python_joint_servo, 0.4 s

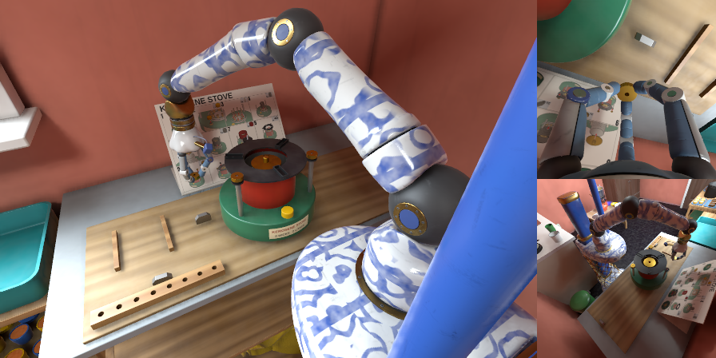R joints -6 53 30 70 -27 63 -43, 594 228 910, 0 0 -100, 15 99 0, 22, tips 0 -19 146, 17 9 146, -16 9 146. Torso joints 539. Base. Camera -107 336 1366, 73 -36 -58, -46 -89 -3
arm.servo_j([-0.112, 0.931, 0.532, 1.219, -0.471, 1.108, -0.753])
arm.gripper.move(0.022)
arm.move_thumb(0.000, -0.019, 0.146)
arm.move_index(0.017, 0.009, 0.146)
arm.move_middle(-0.016, 0.009, 0.146)
torso.move(0.539)
base.move(0.000, 0.000, 0.000)

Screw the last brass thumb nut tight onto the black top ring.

arm.servo_j([0.128, 0.838, 0.741, 1.272, -0.557, 1.232, -1.592])
arm.gripper.move(0.008)
arm.move_thumb(0.000, -0.009, 0.142)
arm.move_index(0.004, 0.003, 0.140)
arm.move_middle(-0.004, 0.003, 0.140)
